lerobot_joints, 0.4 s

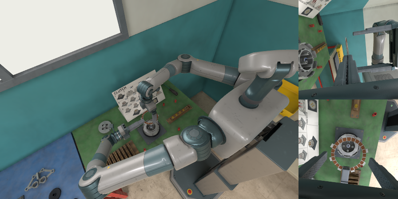R joints 86 -16 -84 88 86 -97 17, 427 246 264, 0 0 -100, -100 5 0, 122. L joints 68 75 -109 97 3 71 -42, 429 303 227, -5 -100 0, 0 0 100, 2. Torso joints 816. Base. Camera -1 473 1065, 53 -30 -80, -57 -82 -8
{"right_j1.pos": 86.1, "right_j2.pos": -16.1, "right_j3.pos": -84.0, "right_j4.pos": 88.4, "right_j5.pos": 85.8, "right_j6.pos": -96.9, "right_j7.pos": 16.7, "right_grip.pos": 95, "left_j1.pos": 68.3, "left_j2.pos": 75.2, "left_j3.pos": -109.5, "left_j4.pos": 96.7, "left_j5.pos": 3.1, "left_j6.pos": 71.2, "left_j7.pos": -42.0, "left_grip.pos": 2, "t1.pos": 815.8, "forward.pos": 0.0, "left.pos": 0.0, "turn_left.pos": 0.0}

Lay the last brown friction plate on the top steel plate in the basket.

{"right_j1.pos": 83.8, "right_j2.pos": -15.5, "right_j3.pos": -86.1, "right_j4.pos": 89.1, "right_j5.pos": 83.2, "right_j6.pos": -94.9, "right_j7.pos": 17.3, "right_grip.pos": 95, "left_j1.pos": 68.3, "left_j2.pos": 75.2, "left_j3.pos": -109.4, "left_j4.pos": 96.7, "left_j5.pos": 3.0, "left_j6.pos": 71.2, "left_j7.pos": -42.2, "left_grip.pos": 0, "t1.pos": 815.8, "forward.pos": 0.1, "left.pos": 0.0, "turn_left.pos": 0.0}
